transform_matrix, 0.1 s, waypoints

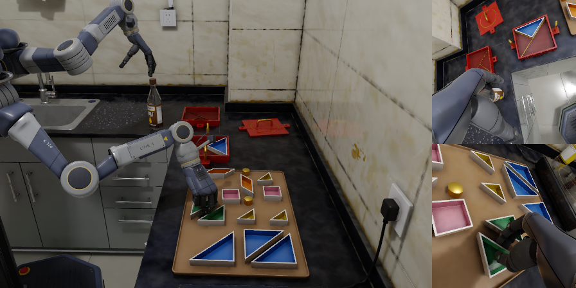R 600 -380 30, -4 10 -99, 35 -93 -11, 10, tips 15 34 124, 24 59 125, 6 59 125, -10 40 66, -21 39 59. L 514 180 323, -37 0 -93, -93 0 37, 96, tips 15 12 123, 21 -106 124, 4 -106 125, -13 -107 122, -28 -104 102. Base. Camera 319 -1216 684, 32 84 -45, 94 -35 0
right matrix: 0.937 0.346 -0.042 0.600 0.349 -0.932 0.098 -0.380 -0.005 -0.107 -0.994 0.030; gripper: 0.010; thumb: 0.015 0.034 0.124; index: 0.024 0.059 0.125; middle: 0.006 0.059 0.125; ring: -0.010 0.040 0.066; little: -0.021 0.039 0.059
left matrix: 0.003 -0.928 -0.373 0.514 -1.000 -0.004 0.002 0.180 -0.003 0.373 -0.928 0.323; gripper: 0.096; thumb: 0.015 0.012 0.123; index: 0.021 -0.106 0.124; middle: 0.004 -0.106 0.125; ring: -0.013 -0.107 0.122; little: -0.028 -0.104 0.102
base: 0.000 0.000 0.000

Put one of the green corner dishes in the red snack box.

right matrix: 0.937 0.347 -0.041 0.600 0.349 -0.932 0.098 -0.380 -0.004 -0.107 -0.994 0.027; gripper: 0.011; thumb: 0.015 0.035 0.125; index: 0.023 0.059 0.125; middle: 0.006 0.060 0.126; little: -0.021 0.040 0.059
left matrix: 0.003 -0.928 -0.374 0.514 -1.000 -0.003 0.001 0.180 -0.002 0.374 -0.928 0.322
